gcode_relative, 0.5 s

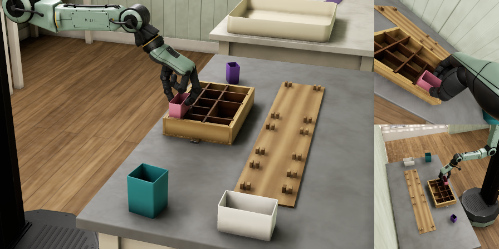R 545 -11 94, 1 0 -100, 100 -8 1, 33, tips 20 32 148, 30 84 150, 8 84 150, -14 51 67. Base. Camera 879 -1556 748, -18 89 -42, 98 21 2

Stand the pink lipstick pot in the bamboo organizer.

G91 G1 X0.5 Y0.1 Z-21.6 A0.0 B0.0 C0.0 S18.4
